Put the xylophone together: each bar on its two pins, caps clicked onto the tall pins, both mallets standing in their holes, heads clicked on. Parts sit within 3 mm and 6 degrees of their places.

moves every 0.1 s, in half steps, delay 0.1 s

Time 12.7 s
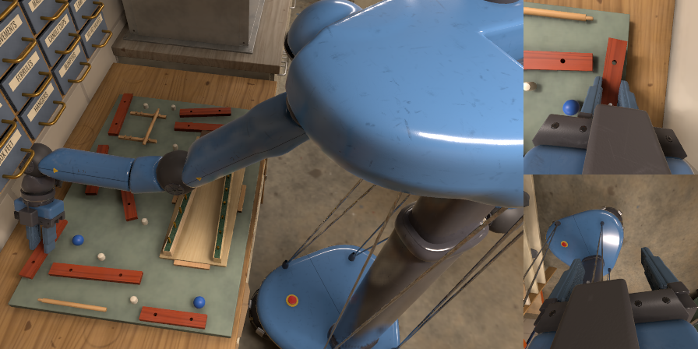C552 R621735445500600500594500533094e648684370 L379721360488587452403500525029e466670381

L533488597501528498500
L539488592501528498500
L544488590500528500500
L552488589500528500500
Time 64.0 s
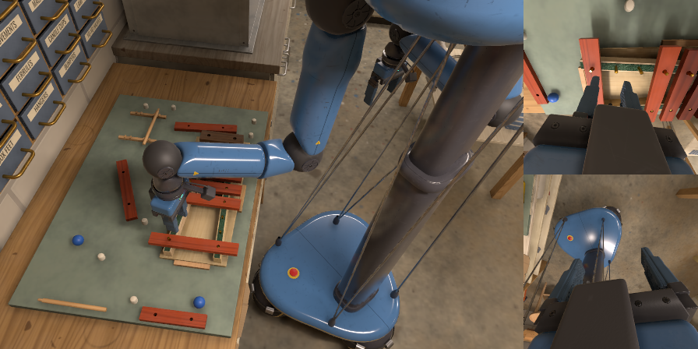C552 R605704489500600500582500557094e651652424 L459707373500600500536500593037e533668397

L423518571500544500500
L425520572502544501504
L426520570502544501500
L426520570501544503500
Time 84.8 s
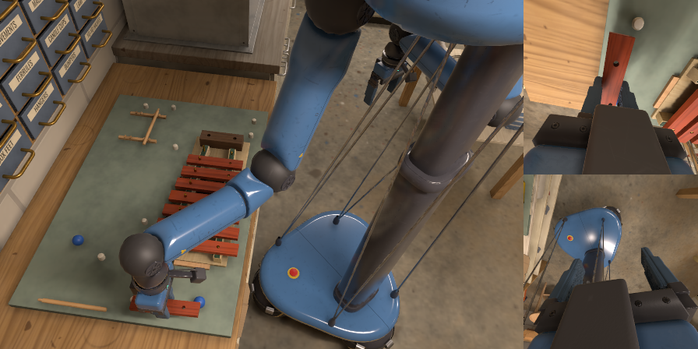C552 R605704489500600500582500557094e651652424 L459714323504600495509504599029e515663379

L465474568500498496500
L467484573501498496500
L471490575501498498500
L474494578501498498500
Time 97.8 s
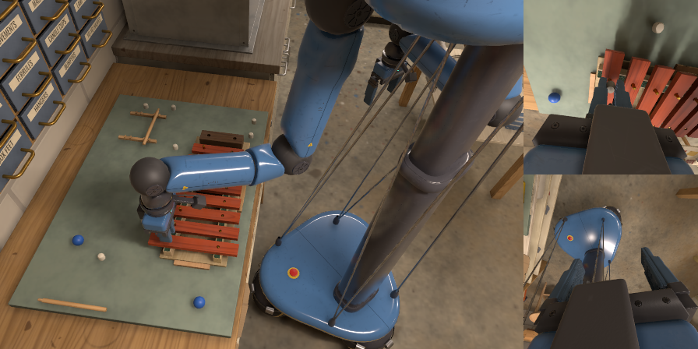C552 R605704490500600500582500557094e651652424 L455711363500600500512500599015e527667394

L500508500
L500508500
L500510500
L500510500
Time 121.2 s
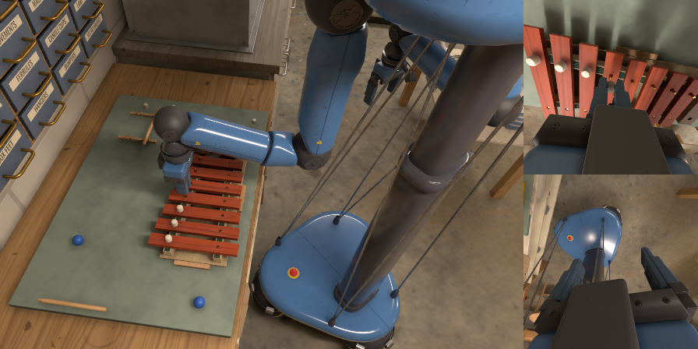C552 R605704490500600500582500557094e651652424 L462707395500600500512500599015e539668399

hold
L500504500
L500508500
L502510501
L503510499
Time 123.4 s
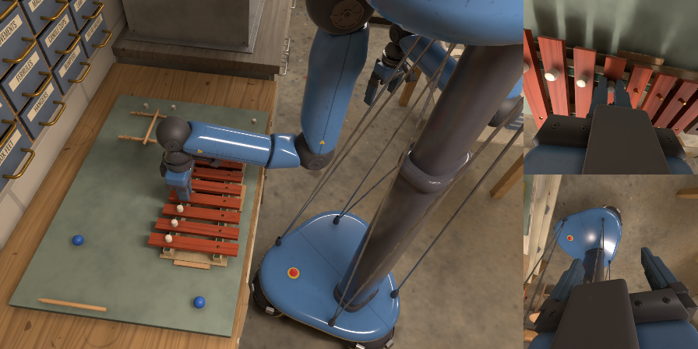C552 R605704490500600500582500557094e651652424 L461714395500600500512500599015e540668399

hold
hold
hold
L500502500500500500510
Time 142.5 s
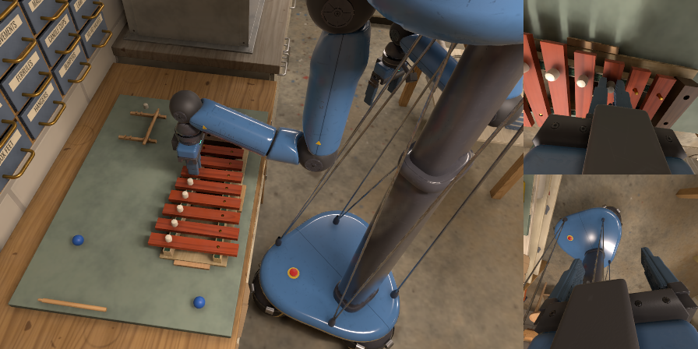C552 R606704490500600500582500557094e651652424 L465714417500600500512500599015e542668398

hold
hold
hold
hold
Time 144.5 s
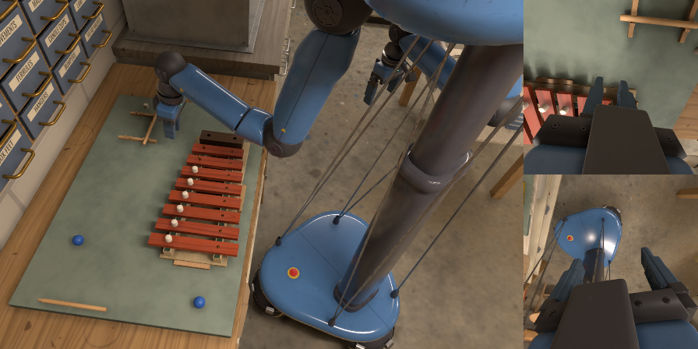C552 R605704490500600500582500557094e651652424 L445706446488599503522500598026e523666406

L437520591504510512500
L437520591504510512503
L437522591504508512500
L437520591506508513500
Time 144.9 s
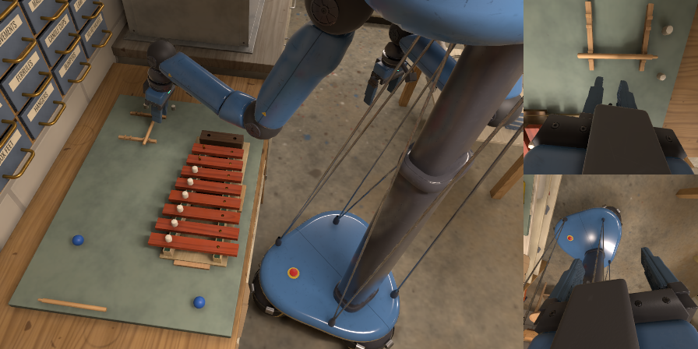C552 R605704490500600500582500557094e651652424 L430711469478597506529500596028e508660419

L439520590506510513500
L440520588504510512500
L441520586504508512500
L452520569505506510500
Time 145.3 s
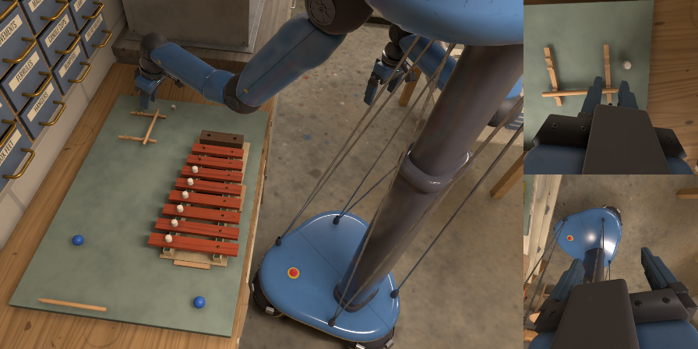C552 R605704490500600500582500557094e651652424 L419715486472595510535500594029e499654429

L471520542504504506500
L486516518
L494510504
L498504499
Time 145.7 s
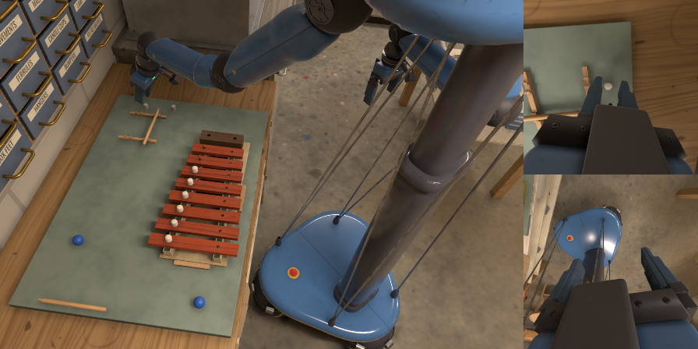C552 R605704490500600500582500557094e651652424 L413719495469594512537500593029e491645437

hold
hold
L500508500500502500500
L501516498
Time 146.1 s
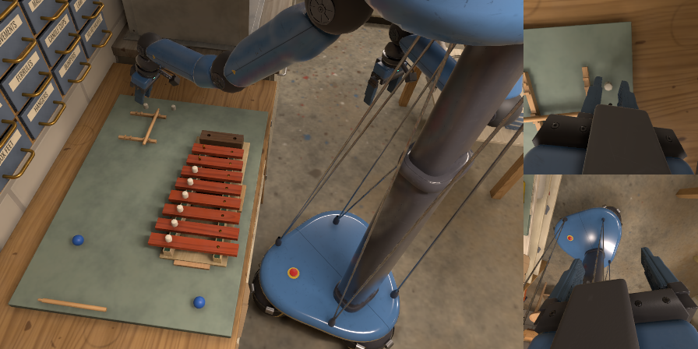C552 R605704490500600500582500557094e651652424 L413720495469594513537500593029e491645437

L501524498
L501528498
L500522500
L500514500
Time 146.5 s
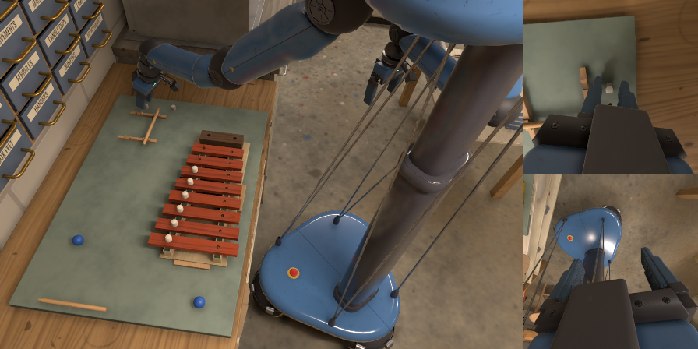C552 R605704490500600500582500557094e651652424 L413725494469594513538500593029e490644438

L500506500
hold
hold
L500500500500500500471
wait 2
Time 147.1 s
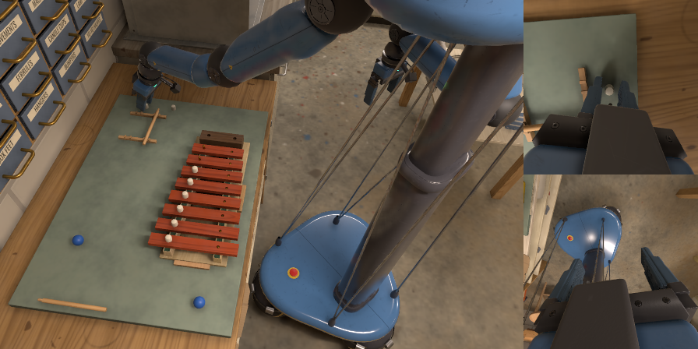C552 R605704490500600500582500557094e651652424 L413726494469594513538500593029e489642439

hold
hold
hold
L501496498
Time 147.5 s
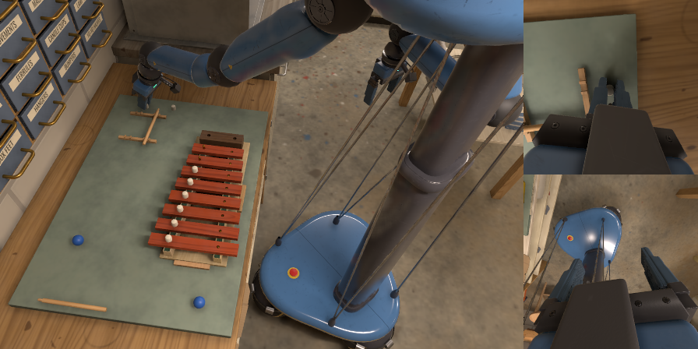C552 R605704490500600500582500557094e651652424 L413726495468594513538500593015e489642439

L503484497
L507472492
L522464472499498502500
L538462451499494502500
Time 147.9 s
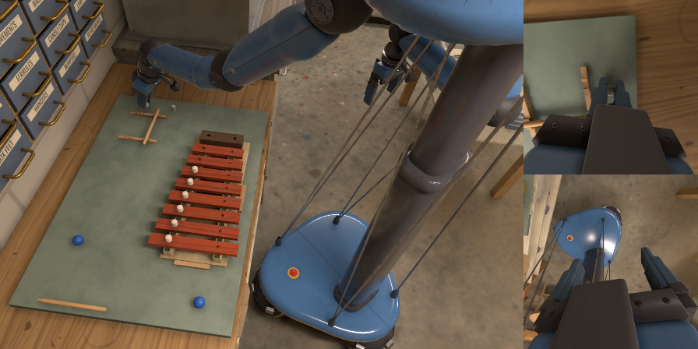C552 R605704490500600500582500557094e651652424 L414722493468594513538500593015e494649434

L551466434500492500500
L560472422500490500500
L567478416500490500500
L569480415500490500500
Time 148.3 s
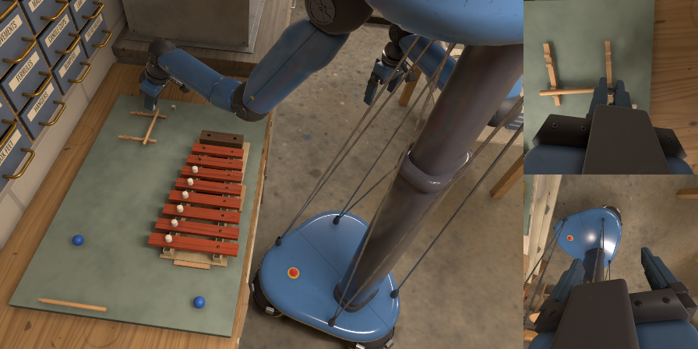C552 R605704490500600500582500557094e651652424 L424716480467594511533500594015e506658424

L567480415498490499500
L567482415498490499500
L567482415501490498500
L567480415500490500500
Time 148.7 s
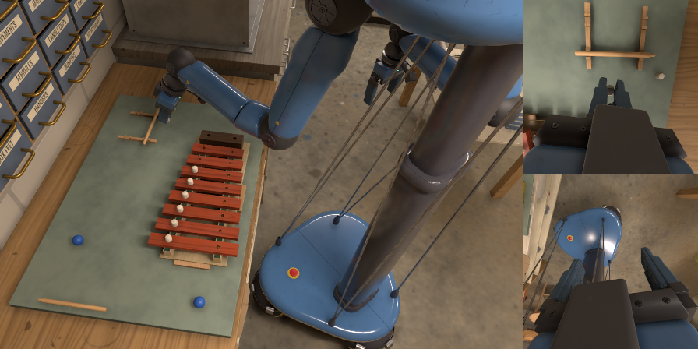C552 R605704490500600500582500557094e651652424 L439711462466594509526500597015e523666409

L567480415498490499500
L567482415498490499500
L565484416500490500500
L563484419500490500500
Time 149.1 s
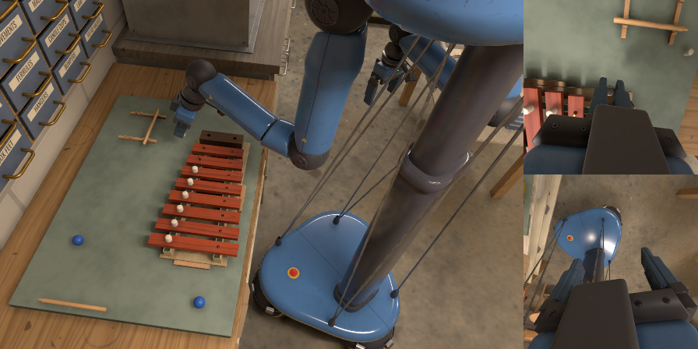C552 R605704489500600500582500557094e651652424 L454706443466594507519500598015e540668397

L552490437498492499500
L534502457498494499500
L515508478
L505508493
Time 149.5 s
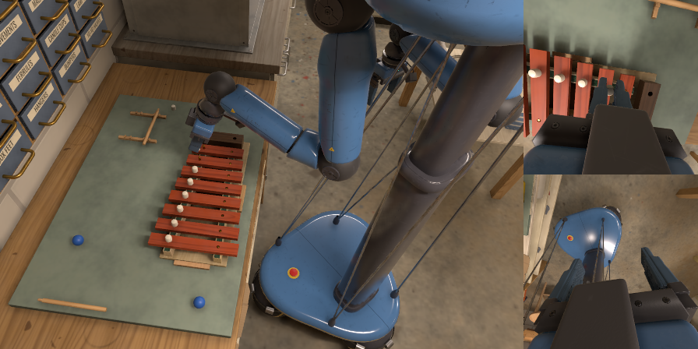C552 R605704489500600500582500557094e651652424 L465705429466594505513500599015e554666390

hold
hold
L500500500
hold
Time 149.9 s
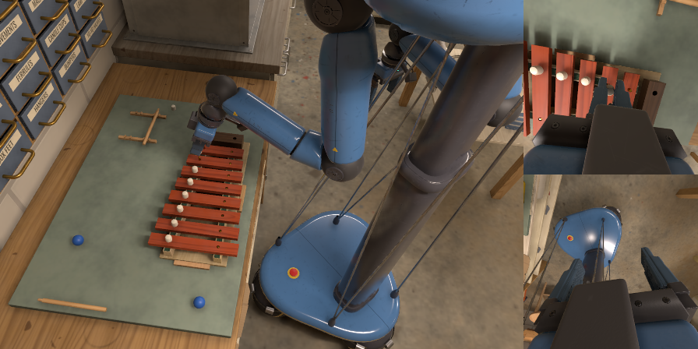C552 R605704490500600500582500557094e651652424 L466706428466594504513500599015e555666389

hold
L500502500
L500506500
L498510499
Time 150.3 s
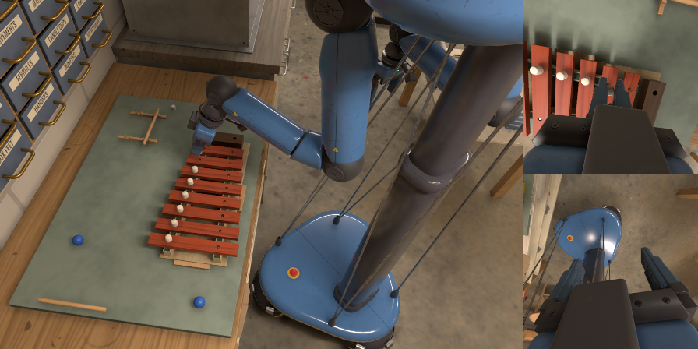C552 R605704489500600500582500557094e651652424 L466706428466594504513500599015e555666389

L500510500
L500508500
L500508500
L500510500
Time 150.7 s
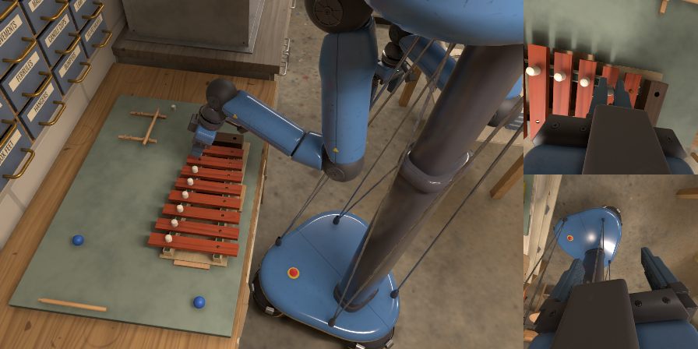C552 R605704490500600500582500557094e651652424 L466708428466594504513500599015e556666389

L500510500
L500510500
L500510500
L500508500
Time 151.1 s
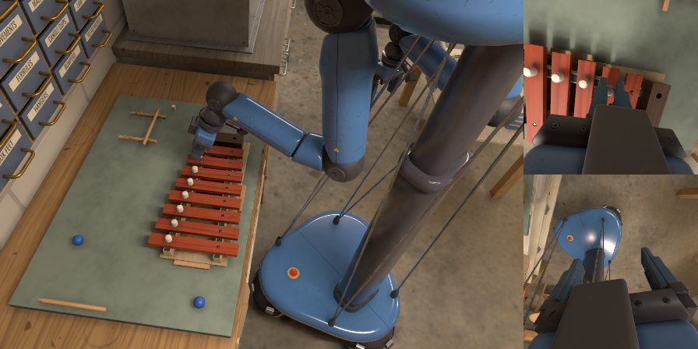C552 R605704490500600500582500557094e651652424 L466711428466594504513500599015e556665389

L500508500
L500510500
L500510500
L500510500
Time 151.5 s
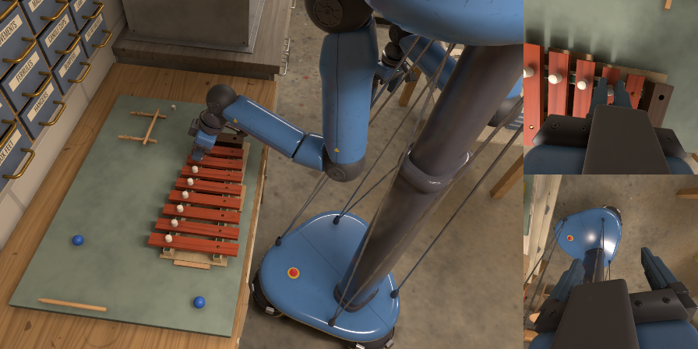C552 R605704490500600500582500557094e651652424 L465712428466594504513500599015e556665389

L501512498
L501514498
L500512500
L497502501500500500500
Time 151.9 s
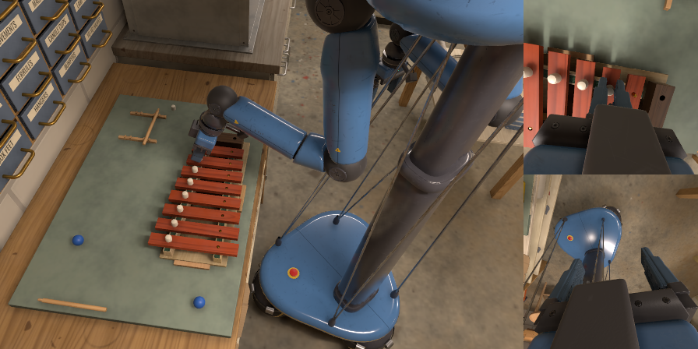C552 R606704489500600500582500557094e651652424 L465713428465594505513500599015e556665389

L500502500
hold
hold
hold
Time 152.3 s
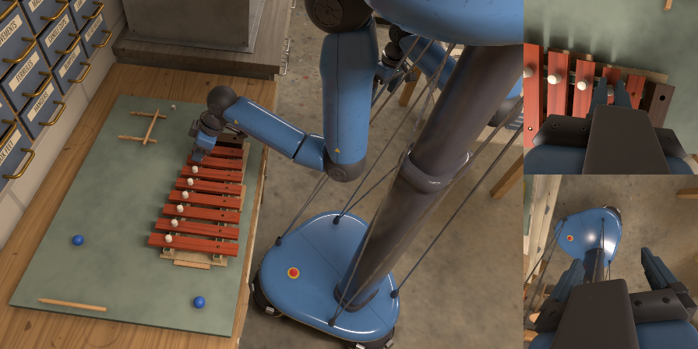C552 R605704489500600500582500557094e651652424 L465713428465594504513500599015e556665389

hold
L500502500501500498510
L500502500501500498508
hold
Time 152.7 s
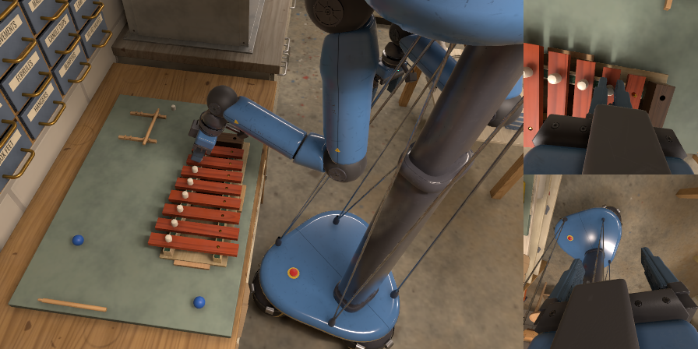C552 R605704490500600500582500557094e651652424 L465713428465594504513500599015e556665389

hold
hold
L500488500
L500474500
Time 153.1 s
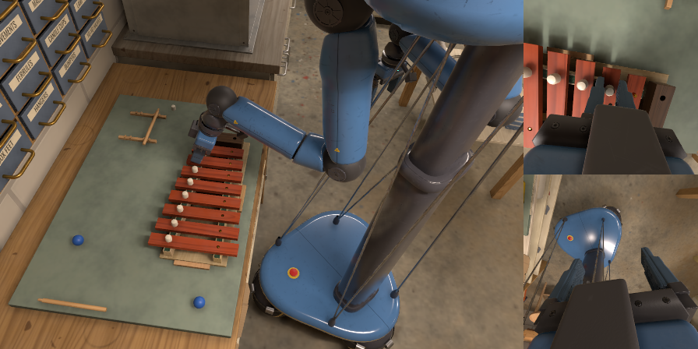C552 R605704490500600500582500557094e651652424 L465713428466594505513500599023e556665389

L496460511499500497500
L487450527500500496500
L477462553499500491503
L466484577498500489500
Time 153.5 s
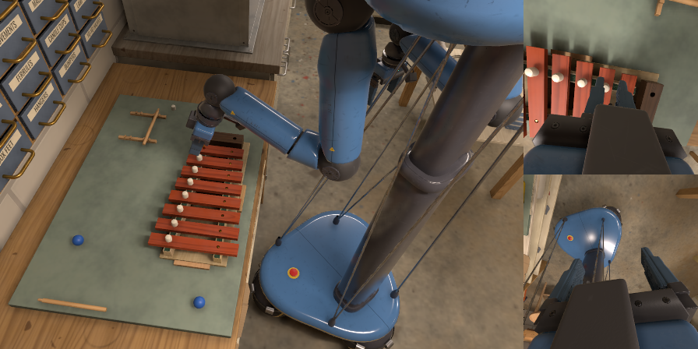C552 R605704489500600500582500557094e651652424 L464705431467594504513500599023e552666391

L461506590497500486500
L460518592498500484504
L461524590499500485500
L463526591499500487500
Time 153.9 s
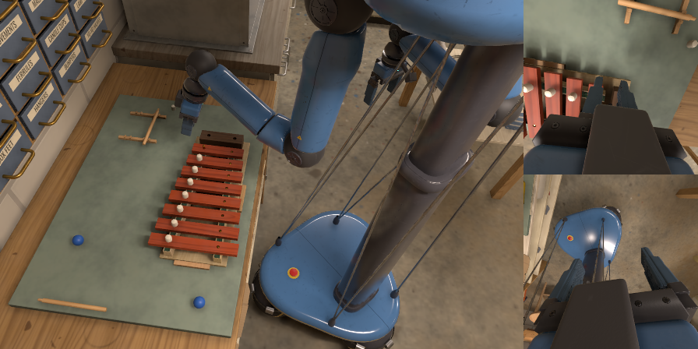C552 R605704490500600500582500557094e651652424 L456705449477597502513501599027e532668402

L463526589499500487500
L463526589501500485500
L461526590501500485500
L461526590499500487503
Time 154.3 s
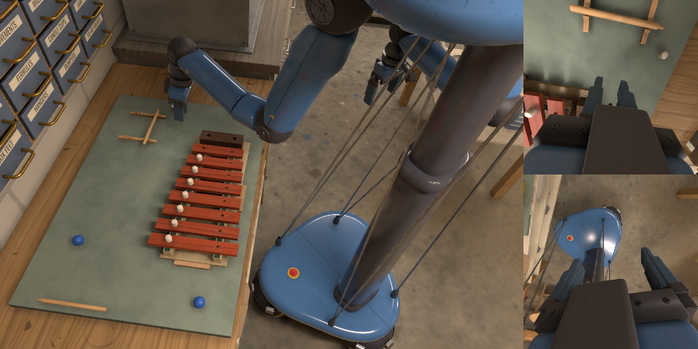C552 R605704489500600500582500557094e651652424 L448711469488599501512500599027e516663417

L465526585499500487500
L467526579500500489500
L474524561501500492500
L484520537500500494500
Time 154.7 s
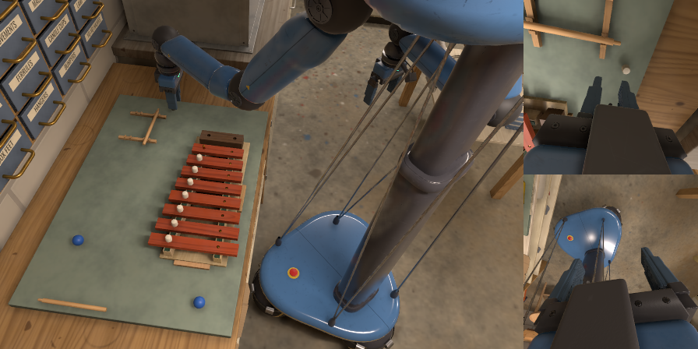C552 R605704490500600500582500557094e651652424 L440718490499600500512500599030e497649437

L492516516
L498510506
L500504500
hold
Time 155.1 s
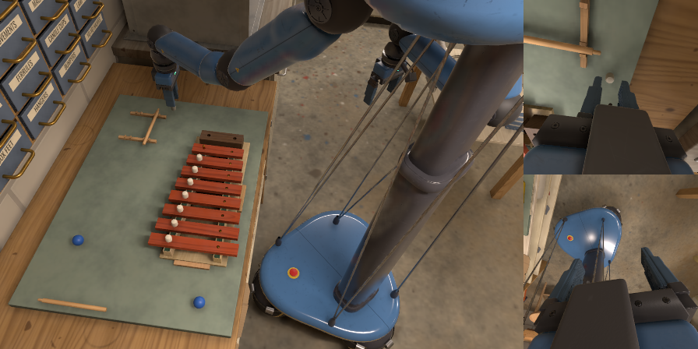C552 R605704490500600500582500557094e651652424 L438721493501600499512500599030e494646440

hold
L500502500
L501516498
L499528497501498503500
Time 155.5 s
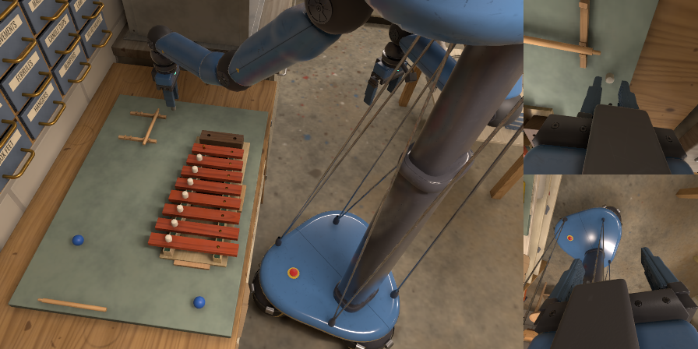C552 R605704490500600500582500557094e651652424 L438721493501600500512500599030e494646440

L499528497
L501524498
L500514500
hold
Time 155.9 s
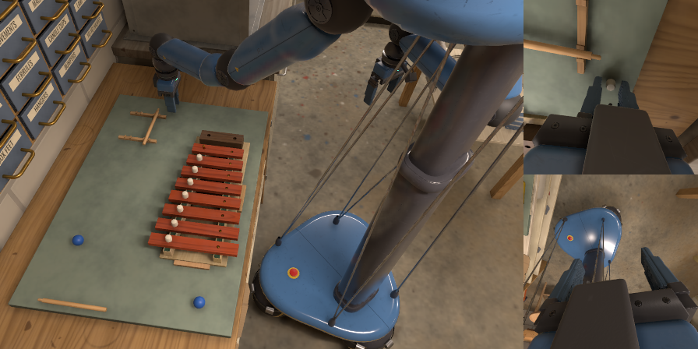C552 R605704490500600500582500557094e651652424 L438727493500600500511500599030e493645440

hold
L500500500500500500470
hold
hold
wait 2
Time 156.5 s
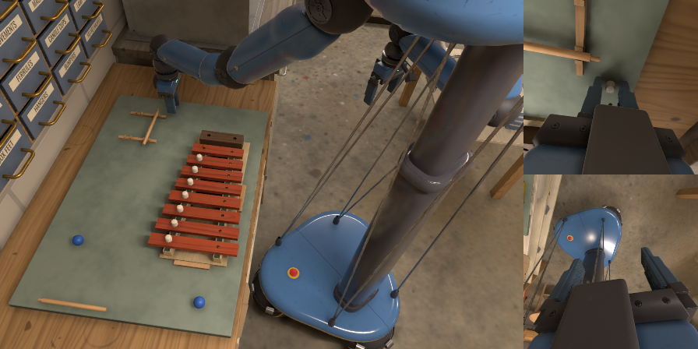C552 R605704490500600500582500557094e651652424 L438728493500600500511500599023e493645440

hold
L501496498
L501486498
L505474493
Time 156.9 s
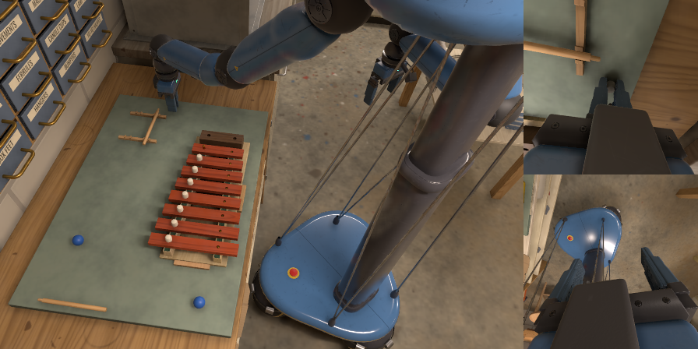C552 R605704490500600500582500557094e651652424 L438727493500600500511500599015e493645440

L517462472
L530454450
L540458430
L546466419
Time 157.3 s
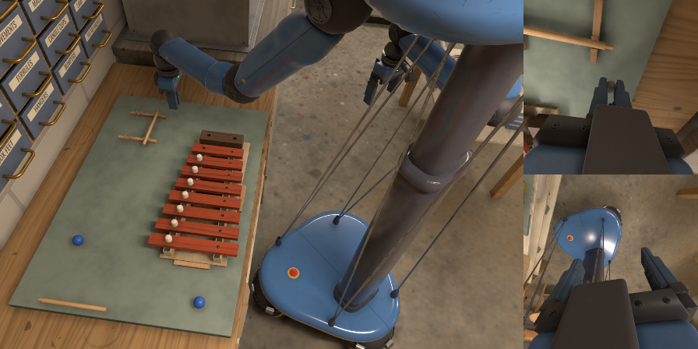C552 R605704490500600500582500557094e651652424 L441720487500600500512500599015e500652433

L550474416
L550476414
L550476416
L550476416
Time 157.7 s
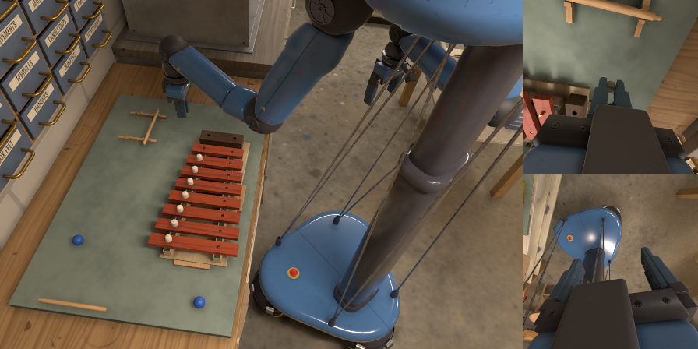C552 R605704489500600500582500557094e651652424 L452713469499600501512499599015e513662418

L550476414
L550476416
L546478419
L542482426
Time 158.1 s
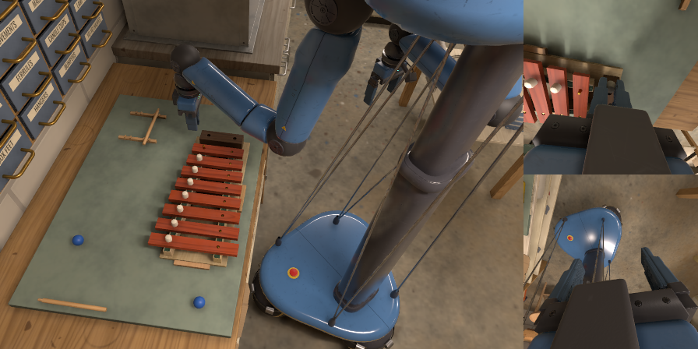C552 R605704490500600500582500557094e651652424 L464707449500600501512499599015e530667404

L531494448
L518504470
L507508488
L501506496
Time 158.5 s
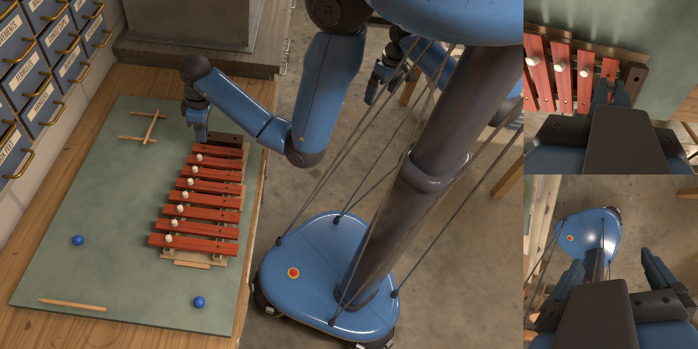C552 R605704489500600500582500557094e651652424 L469706439500600500512500599015e535668400

hold
hold
hold
L500502500
L500506500
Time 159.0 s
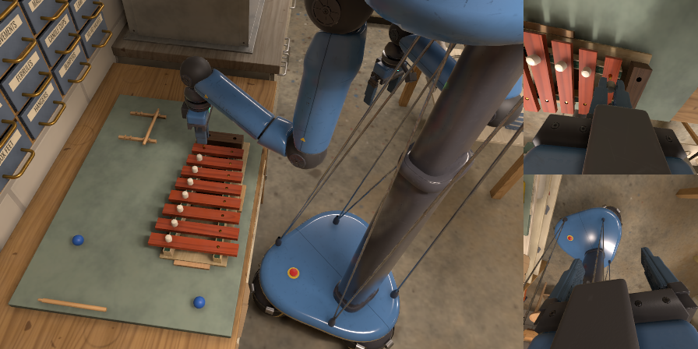C552 R605704489500600500582500557094e651652424 L469707439500600500512500599015e536668399

L500510500
L500510500
L501510498
L501510498
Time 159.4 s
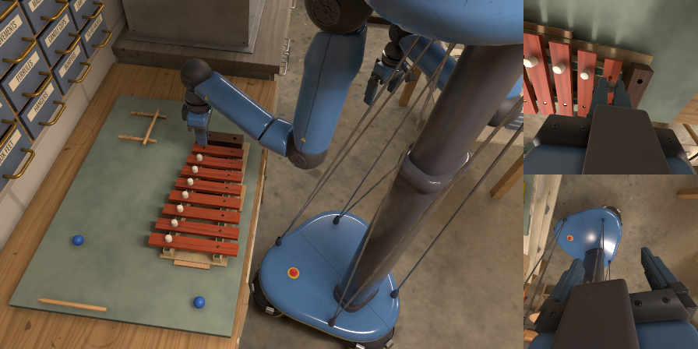C552 R605704490500600500582500557094e651652424 L469708439500600500512500599015e536668399

L500510500
L500510500
L500510500
L500510500
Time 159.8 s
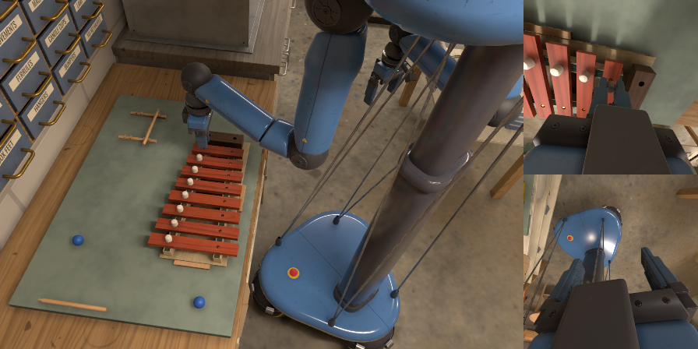C552 R605704490500600500582500557094e651652424 L469711439500600500512500599015e537668399

L500510500
L500510500
L500510500
L500510500
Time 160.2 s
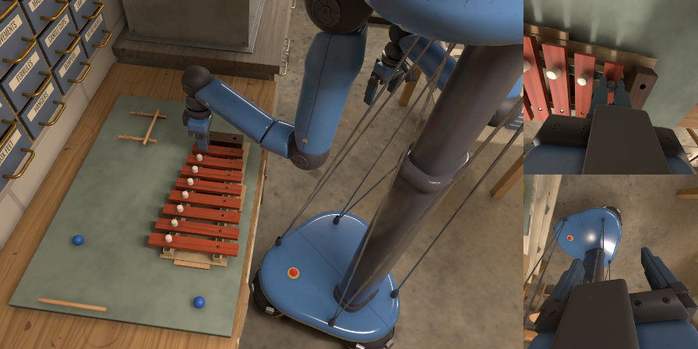C552 R605704490500600500582500557094e651652424 L469713439500600500512500599015e537668399

L500510500
L500512500
L500514500
L500500500
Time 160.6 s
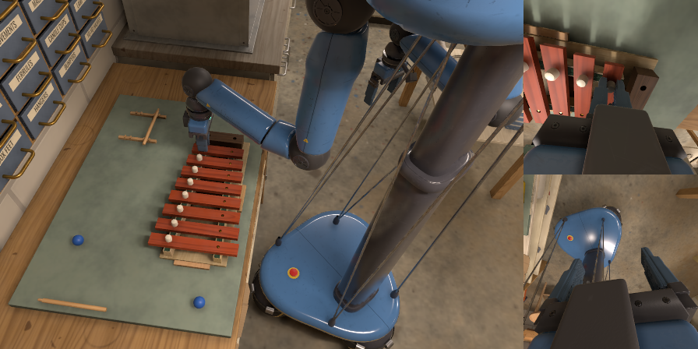C552 R606704489500600500582500557094e651652424 L469714439499600500511500599015e537668399

hold
hold
hold
hold
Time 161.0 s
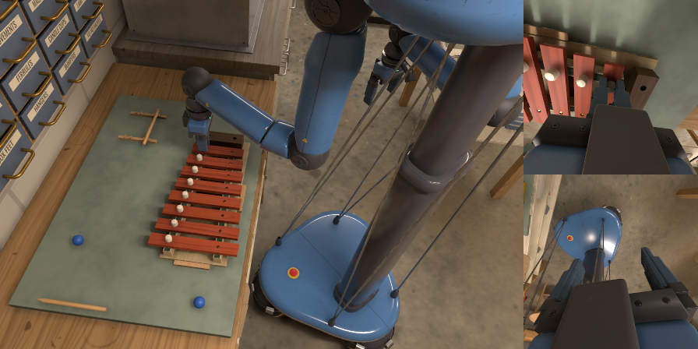C552 R605704490500600500582500557094e651652424 L469714439500600500511500599015e537668399

hold
L500500500500500500510
L502500501500500500509
hold
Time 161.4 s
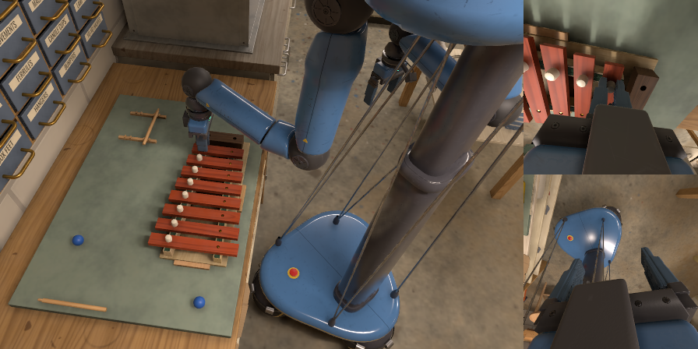C552 R605704490500600500582500557094e651652424 L469714439500600500511500599015e538668399

hold
L500498500
L500484500
L497468501500498500500
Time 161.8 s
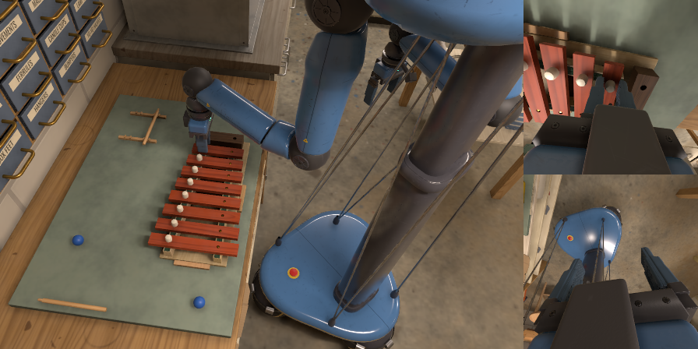C552 R605704490500600500582500557094e651652424 L470714439500600500511500599024e538668398

L482456512500486500500
L466454528499468502500
L448470546500448506500
L435494556499436508500
